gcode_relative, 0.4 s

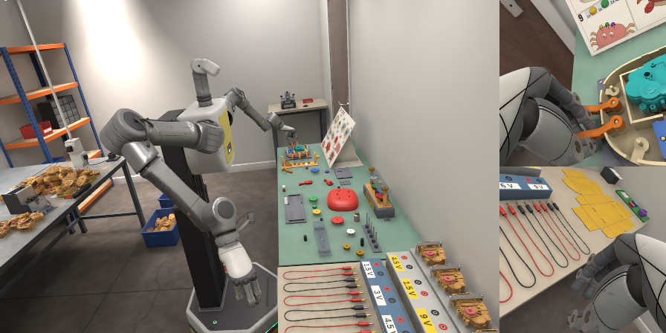R 250 -738 170, 0 0 -100, 43 -90 0, 22, tips 15 31 134, 26 70 136, 7 70 135, -11 43 71. L 418 792 42, 3 -2 -100, -94 -33 -2, 6, tips 16 -37 134, 26 -59 135, 7 -60 135, -11 -46 60. Base. Camera 394 -1376 807, -13 91 -38, 99 8 -15

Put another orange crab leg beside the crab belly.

T1 G91 G1 X0.0 Y0.0 Z0.0 A0.0 B0.0 C0.0 S22.7
T2 G91 G1 X-0.1 Y0.2 Z-0.7 A0.0 B0.0 C0.0 S7.8
T2 M100 (thumb) -0.1 17.2 6.2
T2 M100 (index) 2.2 -10.3 3.9
T2 M100 (middle) 0.8 -8.2 4.2
